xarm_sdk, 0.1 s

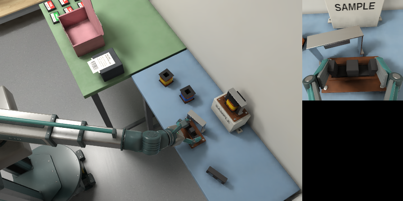R 787 -389 35, 86 -1 -52, -1 -100 0, 79. Camera 477 -678 1060, 20 43 -88, 87 -49 -4
arm.set_servo_cartesian([786.8, -388.8, 34.6, -179.8, -58.8, -0.7])
arm.set_gripper_position(702)

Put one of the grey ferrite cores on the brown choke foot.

arm.set_servo_cartesian([787.0, -389.3, 32.5, -179.8, -58.8, -0.7])
arm.set_gripper_position(616)
